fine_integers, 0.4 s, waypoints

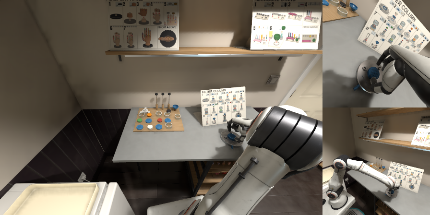R 454 -452 949, 3 -1 -100, 99 -10 3, 34, tips 20 29 163, 22 105 164, 9 62 97, -14 58 86, -31 57 77. Base. Camera 28 140 1553, 81 -14 -57, -17 -99 0
45392,-45184,94858,23149,20880,228,3357,2016,2862,16276,2194,10527,16438,928,6170,9658,-1402,5802,8565,-3081,5682,7727,0,0,0

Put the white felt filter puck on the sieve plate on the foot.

48521,-36666,96239,23877,20171,192,3468,2171,2732,16316,2212,10464,16358,877,6140,10497,-1398,5793,9170,-3000,5509,8444,2,5,0
